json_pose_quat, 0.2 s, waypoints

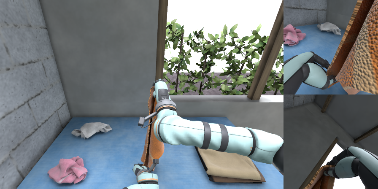R 590 -54 1346, 96 9 -25, 26 -4 97, 0, tips 13 38 105, 19 43 106, 3 41 105. L 569 -15 905, 62 -43 -66, -43 -89 17, 0, tips 11 -36 103, 18 -47 105, 2 -42 103. Base. Head 0 24. Camera 96 -1 1546, 90 0 -43, 0 -100 0
{"right": {"position": [0.590, -0.054, 1.346], "rotation": [0.395, 0.552, 0.567, 0.466], "gripper": 0.000, "thumb": [0.013, 0.038, 0.105], "index": [0.019, 0.043, 0.106], "middle": [0.003, 0.041, 0.105]}, "left": {"position": [0.569, -0.015, 0.905], "rotation": [0.165, 0.894, -0.171, 0.379], "gripper": 0.000, "thumb": [0.011, -0.036, 0.103], "index": [0.018, -0.047, 0.105], "middle": [0.002, -0.042, 0.103]}, "base": [0.000, 0.000, 0.000], "head": [0.002, 0.422]}

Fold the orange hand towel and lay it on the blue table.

{"right": {"position": [0.590, -0.055, 1.346], "rotation": [0.396, 0.552, 0.567, 0.466], "thumb": [0.019, 0.079, 0.076], "index": [0.013, 0.013, 0.087], "middle": [0.005, 0.026, 0.096]}, "left": {"thumb": [0.019, -0.072, 0.079], "index": [0.015, -0.019, 0.089], "middle": [0.005, -0.032, 0.098]}}
